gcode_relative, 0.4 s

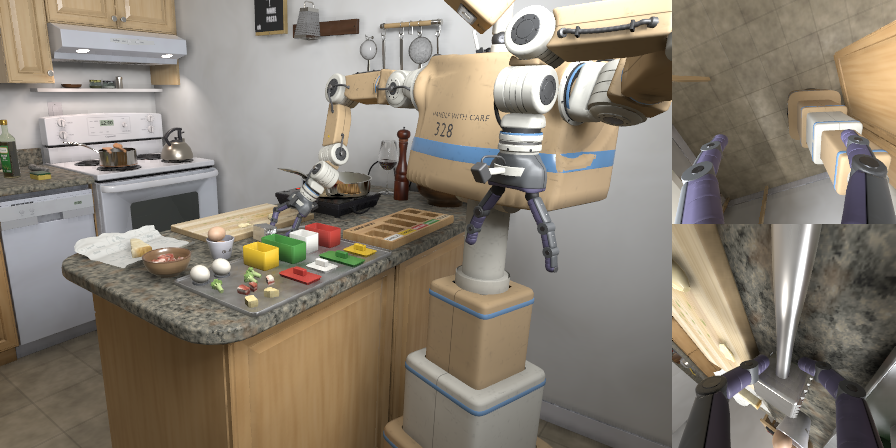R 246 -619 936, 53 -35 -77, -14 86 -49, 33, tips 0 -25 146, 0 24 146. L 294 284 1140, 0 0 -100, 0 -100 0, 126, tips 0 75 146, 0 -74 147. Base. Camera 912 747 1376, -53 -81 -27, -84 54 1

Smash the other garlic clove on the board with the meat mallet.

T1 G91 G1 X-22.5 Y10.6 Z29.3 A0.4 B0.4 C0.0 S33.0
